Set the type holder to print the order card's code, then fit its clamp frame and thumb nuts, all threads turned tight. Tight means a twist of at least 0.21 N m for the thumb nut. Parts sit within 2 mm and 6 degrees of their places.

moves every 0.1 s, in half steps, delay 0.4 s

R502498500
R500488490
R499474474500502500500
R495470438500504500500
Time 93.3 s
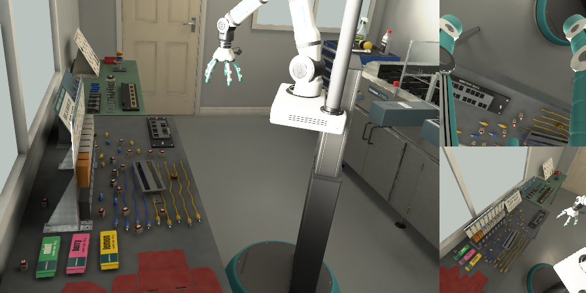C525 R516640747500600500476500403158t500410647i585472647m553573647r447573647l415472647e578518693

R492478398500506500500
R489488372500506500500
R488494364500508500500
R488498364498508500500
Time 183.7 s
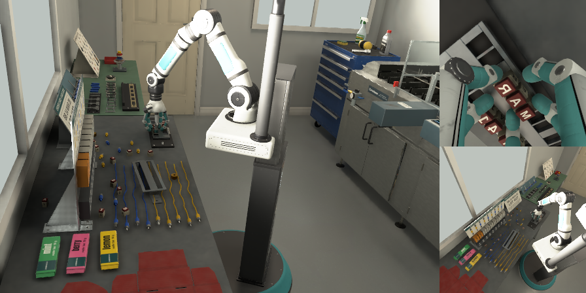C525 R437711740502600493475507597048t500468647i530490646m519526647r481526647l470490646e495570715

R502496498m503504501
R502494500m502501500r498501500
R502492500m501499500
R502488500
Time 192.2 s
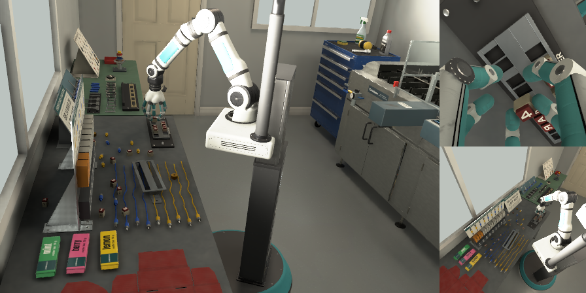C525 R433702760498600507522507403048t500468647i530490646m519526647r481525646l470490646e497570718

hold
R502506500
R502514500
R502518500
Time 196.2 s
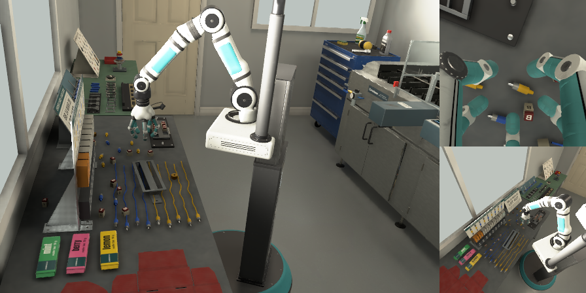C525 R430699695503600508466508406063t500461646i537488646m523532647r477532647l463488646e500564691

R496498365496536501500
R496498365498534500500
R496500365498534500500
R496500365498534500500
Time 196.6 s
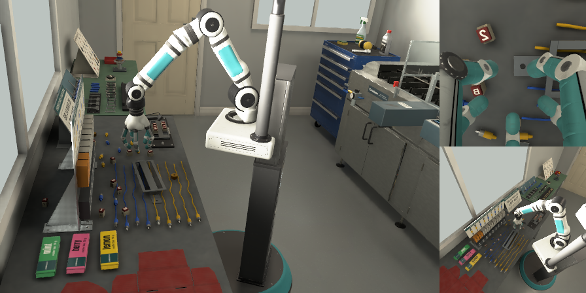C525 R429699662504600507441508420063t500461646i537488646m523532647r477532647l463488646e497566680

R497498367498534500500
R497506367498534500500
R497520369498534500500
R499532391498528500500
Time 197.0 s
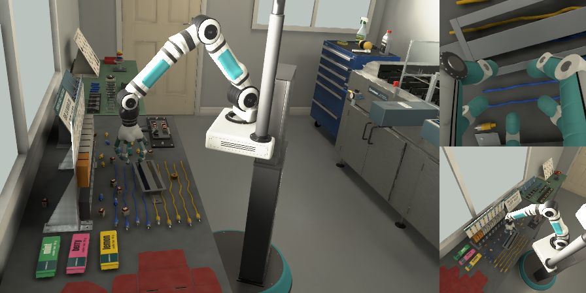C525 R428700632506600505422508438063t500461646i537488646m523532647r477532647l463488646e494571668

R500540429498518500500
R500532465498510500500
R500514490
hold
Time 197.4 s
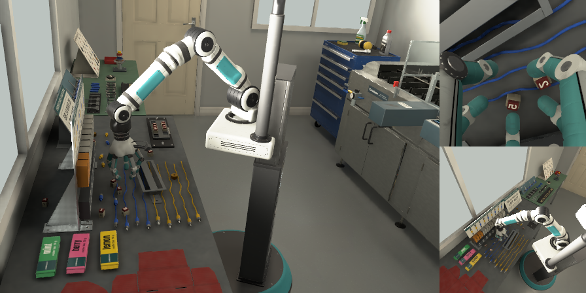C525 R427703603507600504409508459063t500461646i537488646m523532647r477532647l463488646e490580654

hold
hold
hold
hold
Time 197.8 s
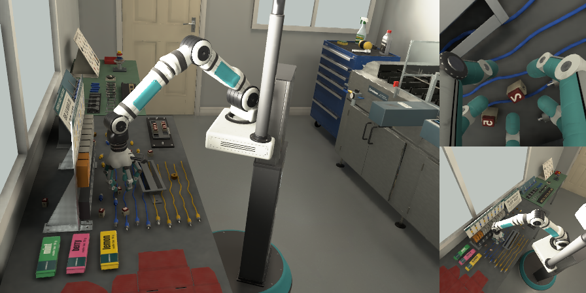C525 R426708596507600503406508465063t500461646i537488646m523532647r477532647l463488646e487587648

R503498504
hold
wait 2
R502478502
R503460504
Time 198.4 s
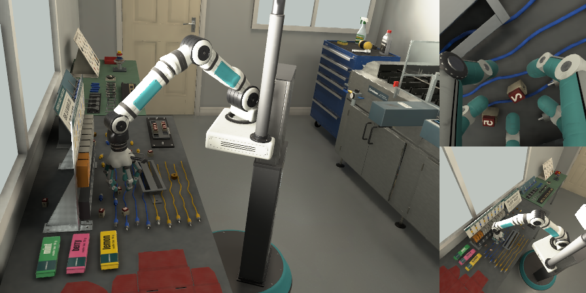C525 R426708596507600503407508465063t500461646i537488646m523532647r477532647l463488646e487587648

R505454505501500496500
R509466506503500491500
R509490506504502489500
R510516508504502489500
R507534507503502493500
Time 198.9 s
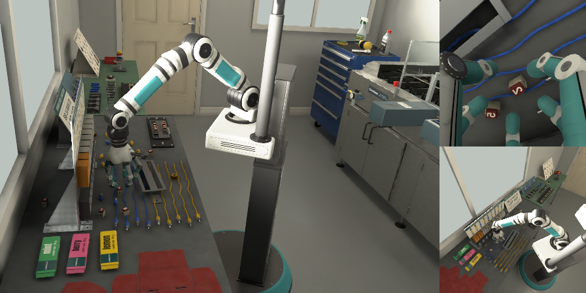C525 R427704596507600503407508465063t500461646i537488646m523532647r477532647l463488646e488585649

R505538505501500496500
R505524503
R502506502500500500500
hold
